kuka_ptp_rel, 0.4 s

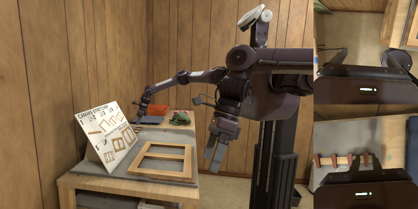R joints 94 67 -127 49 -45 18 -73, 522 -678 61, 30 -12 -95, -40 -92 -1, 34. L joints 109 71 -100 126 -84 -9 -60, 452 289 213, 34 6 -94, -39 -90 -19, 110. Torso joints 791. Base. Camera 703 688 444, -24 -96 -17, -97 24 0

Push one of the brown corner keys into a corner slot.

R: PTP_REL {A1 -1.67, A2 -1.04, A3 0.28, A4 -1.02, A5 1.10, A6 -0.09, A7 1.11}
L: PTP_REL {A1 -0.02, A2 -0.08, A3 -0.01, A4 -0.08, A5 0.01, A6 0.00, A7 0.00}
